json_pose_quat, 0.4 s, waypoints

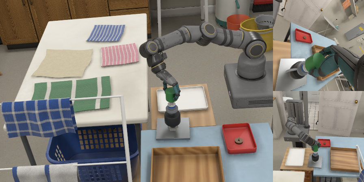R 461 310 206, 0 1 -100, -69 73 1, 45, tips 13 10 105, 18 68 105, 3 67 105. Base. Camera 467 1647 1221, 8 -80 -59, -99 -3 -10
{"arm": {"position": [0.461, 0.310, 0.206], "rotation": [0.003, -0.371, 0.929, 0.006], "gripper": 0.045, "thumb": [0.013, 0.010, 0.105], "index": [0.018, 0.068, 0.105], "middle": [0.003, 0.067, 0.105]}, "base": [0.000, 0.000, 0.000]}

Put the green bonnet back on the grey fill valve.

{"arm": {"position": [0.463, 0.309, 0.204], "rotation": [-0.002, -0.372, 0.928, 0.001], "gripper": 0.030, "thumb": [0.014, 0.024, 0.103], "index": [0.018, 0.059, 0.105], "middle": [0.003, 0.062, 0.104]}}
